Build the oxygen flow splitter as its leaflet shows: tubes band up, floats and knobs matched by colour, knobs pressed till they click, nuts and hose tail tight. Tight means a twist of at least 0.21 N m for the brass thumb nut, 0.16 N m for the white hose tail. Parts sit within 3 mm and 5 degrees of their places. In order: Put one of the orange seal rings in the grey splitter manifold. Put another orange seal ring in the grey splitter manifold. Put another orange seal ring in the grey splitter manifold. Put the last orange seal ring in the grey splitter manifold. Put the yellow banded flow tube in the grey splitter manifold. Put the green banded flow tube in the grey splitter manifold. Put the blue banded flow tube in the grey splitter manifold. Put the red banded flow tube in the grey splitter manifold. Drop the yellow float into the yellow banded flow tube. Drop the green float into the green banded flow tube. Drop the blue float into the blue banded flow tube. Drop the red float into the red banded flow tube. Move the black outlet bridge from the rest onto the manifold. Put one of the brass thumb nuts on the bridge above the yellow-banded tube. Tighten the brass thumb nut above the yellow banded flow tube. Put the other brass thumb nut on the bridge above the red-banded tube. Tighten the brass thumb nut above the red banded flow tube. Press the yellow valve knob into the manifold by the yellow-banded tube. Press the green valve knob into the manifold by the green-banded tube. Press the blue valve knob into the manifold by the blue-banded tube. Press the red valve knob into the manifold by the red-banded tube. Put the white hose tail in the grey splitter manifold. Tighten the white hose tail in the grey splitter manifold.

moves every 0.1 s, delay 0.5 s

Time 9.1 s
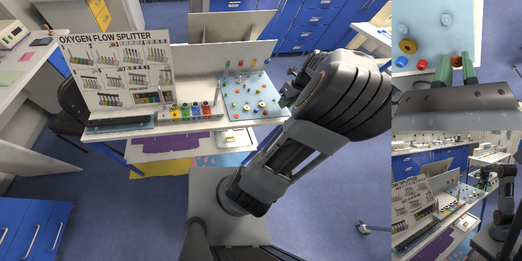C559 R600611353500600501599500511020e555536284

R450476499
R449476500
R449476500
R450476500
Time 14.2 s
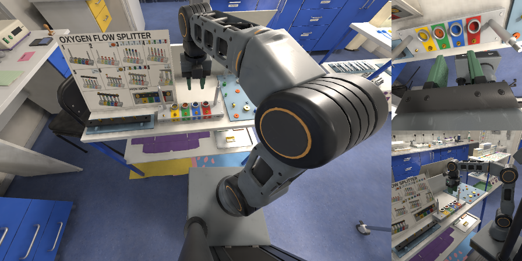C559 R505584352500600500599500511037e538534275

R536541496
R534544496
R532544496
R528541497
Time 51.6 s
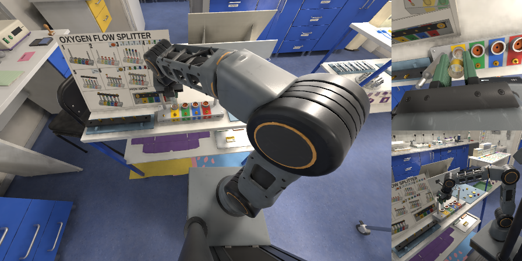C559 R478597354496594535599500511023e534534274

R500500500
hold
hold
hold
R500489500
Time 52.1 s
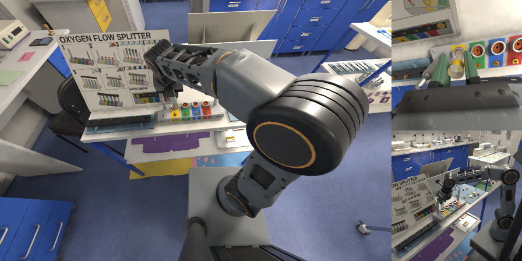C559 R478597354496594534599500511031e534534274

R501480500
R502476501
R505477504500500499506
R515481514498500499500
R527486524497500500500
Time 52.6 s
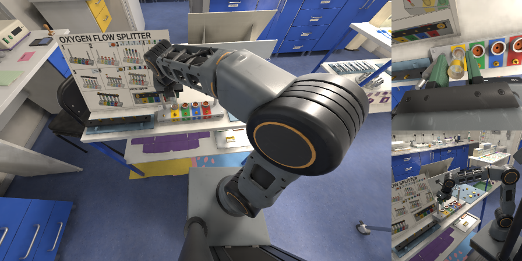C559 R478597354496594535599500511032e534534274

R535491532497501500500
R538493534497501499500
R540495535497500499500
R540497535498500500500
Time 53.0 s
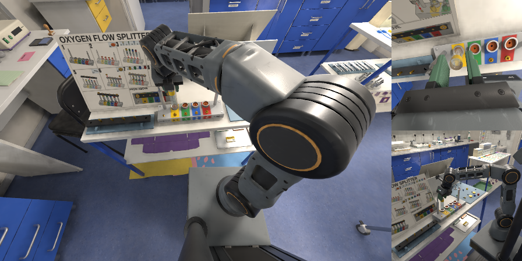C559 R479588355496594535599500511032e535534273

R540499535498500500500
R539501535497500499500
R540503535497500499500
R540505535498500499500
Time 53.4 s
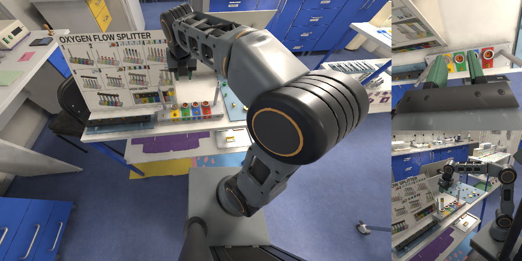C559 R492583367497595530599500511038e535535278

R540507535498500499500
R539508535497500499500
R539510535497500500500
R538511534498501500500
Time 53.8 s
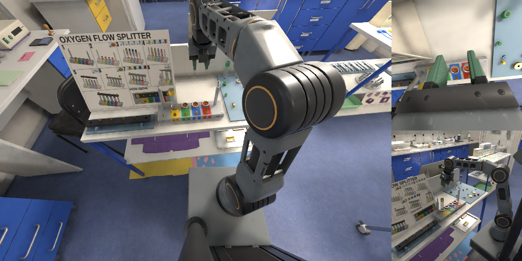C559 R509582382497596526599500511038e535537288

R534512531498501499500
R529513526498500499500
R520512518
R513510511
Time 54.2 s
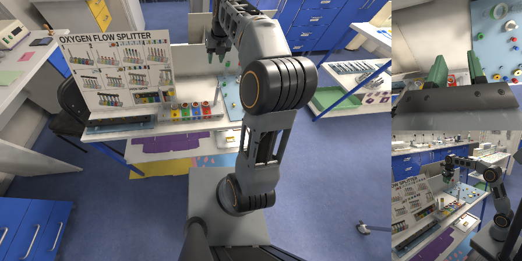C559 R529585398498598521599500511038e539545306

R505505505
hold
hold
hold
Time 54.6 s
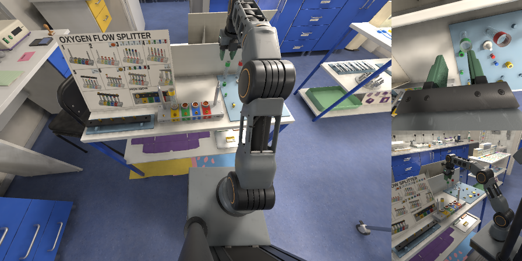C559 R542591410498598518599500511038e543555318

R500509500
R499517500
R499519500
R500517499
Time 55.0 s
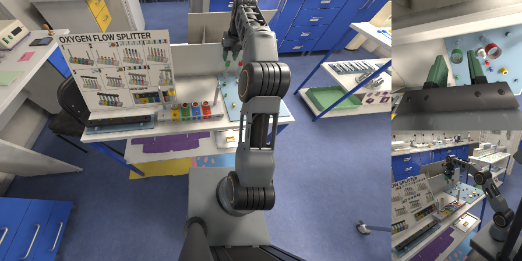C559 R545593412498598518599500511038e543556319

R500515499
R500513500
R500508500
hold
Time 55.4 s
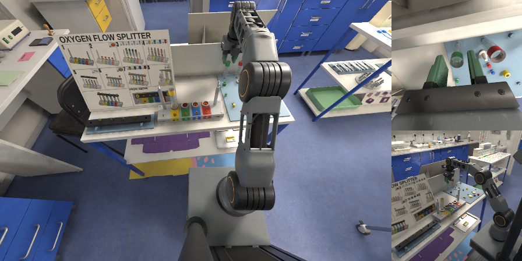C559 R544597412498598518599500511038e543555319

hold
R500500500500500500479
hold
hold
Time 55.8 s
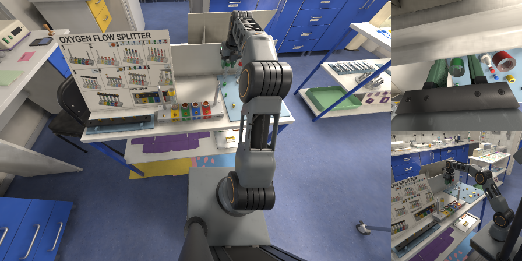C559 R544603412499598518599499511038e543555318

hold
hold
hold
hold
hold
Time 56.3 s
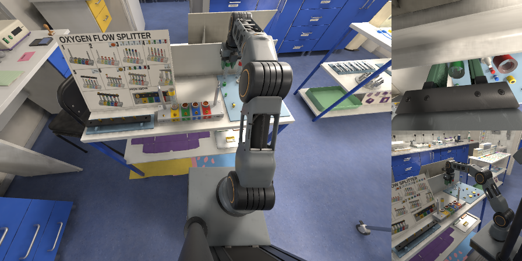C559 R544604412499598518599499511029e543555318

R500492500500500500490
R500483500
R498479498
R494481493
R483483482
R473486472
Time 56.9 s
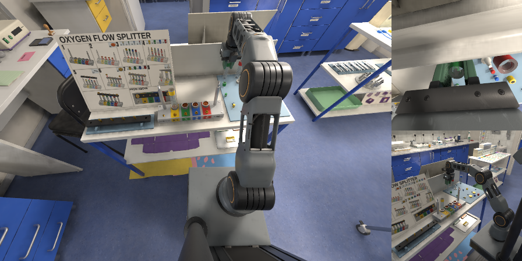C559 R544604412498598518599500511023e543555318

R467490464
R465493462499500500500
R464494461
R463495461
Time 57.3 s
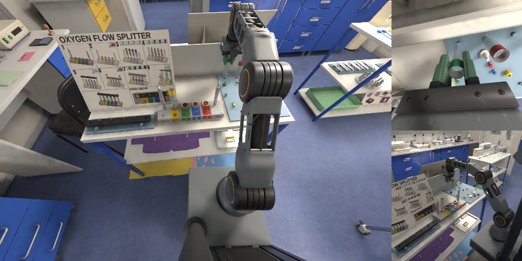C559 R543596411498598518599500511023e543554317

R464495461
R464495461
R464496461
R463496461
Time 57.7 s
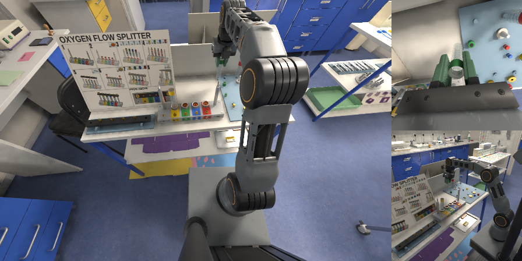C559 R528591395499598518599499511023e538542300

R464496462
R465496463
R468498466
R472501470
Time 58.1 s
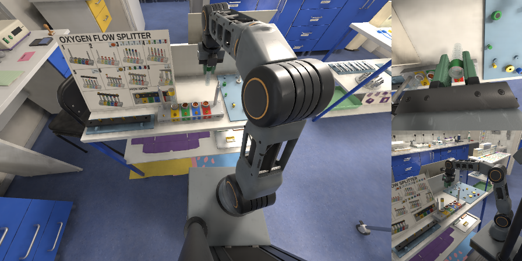C559 R513590379499598518599499511023e536537286

R480504479
R488505487
R494504495
hold
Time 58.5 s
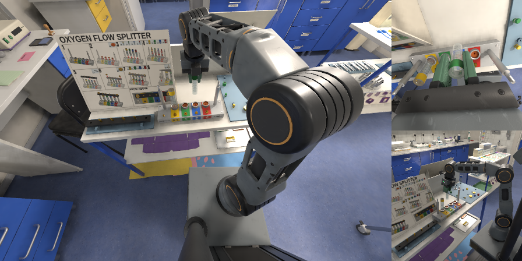C559 R498588363499598518599499511023e536535277

hold
hold
hold
R500502500
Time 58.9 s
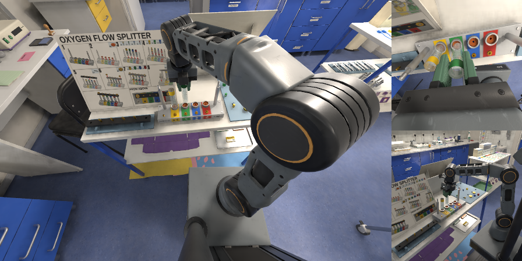C559 R491589355499598518599499511023e536534275

R500504500
R500506500
R500506500
R500506500
R500506500
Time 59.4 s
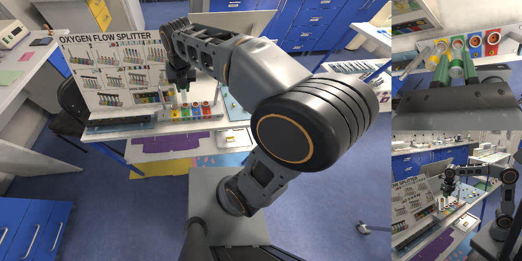C559 R490590355499598518599500511023e536534275

R501506500
R501505500
R500505500
R500505500
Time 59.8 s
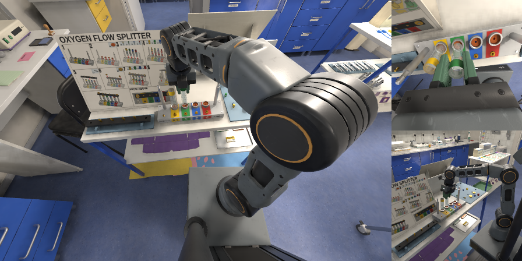C559 R490593355499598518599499511023e536534275

R500505500
R500505500
hold
hold
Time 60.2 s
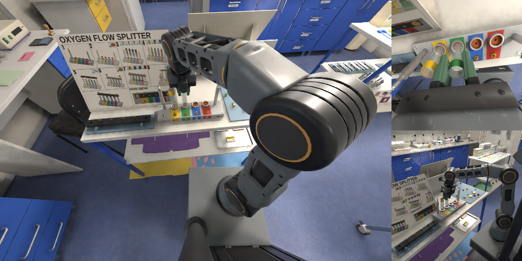C559 R490595355499598518599500511023e536534275

R500501500500500500510
R500501500500500500509
hold
hold
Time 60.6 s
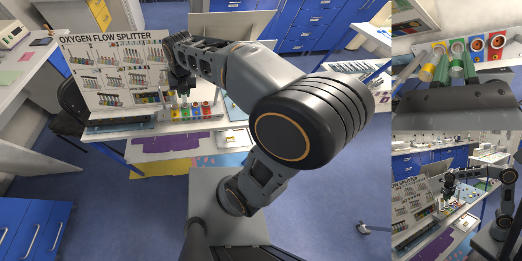C559 R490597355499598518599499511023e536534275

hold
hold
hold
hold
R500490500
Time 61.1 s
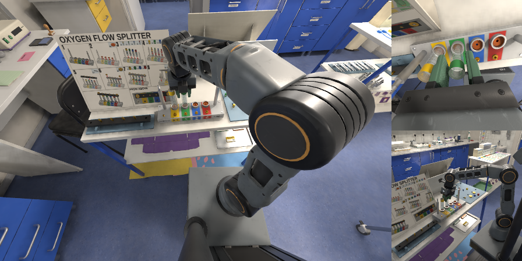C559 R490597355499598518599499511032e536534275

R500480500
R502475501501500500500
R506477504501500500506
R518482511502500500500
R531487519503500500500
R541490525504500501500
R544493527505500501500
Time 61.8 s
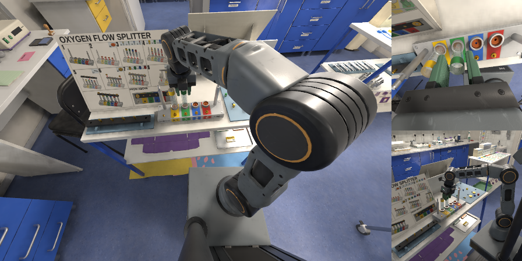C559 R490593355499598518599499511032e536534275

R546495528505500500500
R546497529504500500500
R547497529504500500500
R547497529505501500500
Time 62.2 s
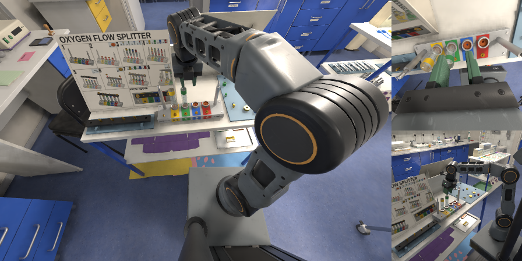C559 R497585359498598521599499511033e538534274

R546498528505501500500
R546499529504500500500
R546501529504500500500
R546502529505500500500
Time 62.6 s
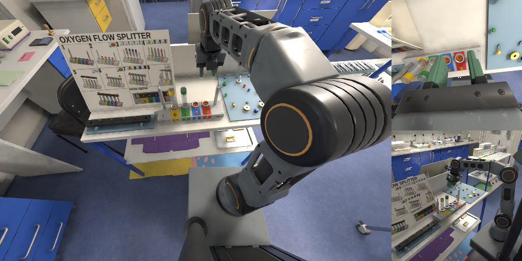C559 R519583372497596527599500511038e540534277

R546503528505500500500
R546504528505500500500
R546506529505500500500
R546507528504500500500
